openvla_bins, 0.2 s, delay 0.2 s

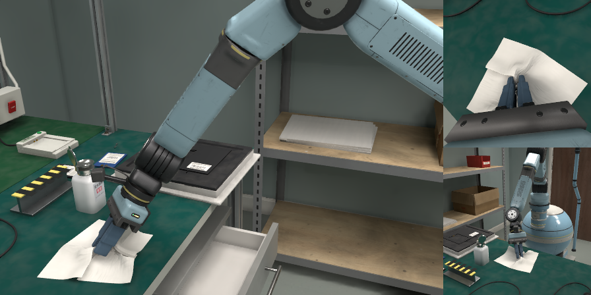R -248 205 926, -56 83 9, -41 -37 83, 10. Camera 1330, -1 -91 -41

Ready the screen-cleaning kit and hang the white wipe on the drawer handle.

128 105 118 128 128 128 14
